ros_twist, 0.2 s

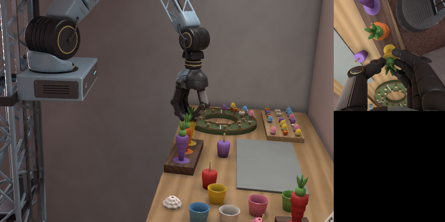R 535 85 144, 0 0 -100, -81 59 0, 21, tips 0 -21 175, 30 15 176, 0 23 179, -30 14 176. Base. Camera 415 -1494 636, 2 96 -29, 100 -1 3

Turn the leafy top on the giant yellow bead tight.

twist: {linear: {x: -0.001, y: -0.001, z: 0.003}, angular: {x: 0.00, y: 0.01, z: 0.18}}
gripper: {position: 0.019}
thumb: {thumb_x: 0.000, thumb_y: -0.031, thumb_z: 0.010}
index: {index_x: 0.000, index_y: 0.000, index_z: 0.000}
middle: {middle_x: 0.000, middle_y: 0.048, middle_z: 0.016}
ring: {ring_x: 0.000, ring_y: 0.000, ring_z: 0.000}
cmd_vel: {linear: {x: 0.000, y: 0.000}, angular: {z: 0.00}}
